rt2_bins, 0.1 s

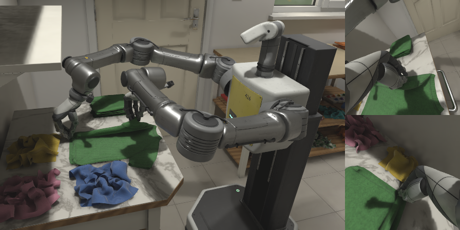R 776 -112 827, -15 0 -99, 99 -1 -15, 0, tips 19 52 131, 19 61 136, 6 55 133, -11 53 131. L 523 -102 871, 0 0 -100, -40 92 0, 0, tips 18 -47 132, 26 -61 135, 7 -61 135, -11 -56 132. Base. Camera 742 901 1457, -30 -82 -49, -95 31 5

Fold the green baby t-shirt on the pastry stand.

0 128 128 128 128 128 128 255 128 128 128 128 128 128 128 128 128 128 128 128 127 123 130 128 128 128 255 128 128 128 128 128 128 128 128 128 128 128 128 128 128 128
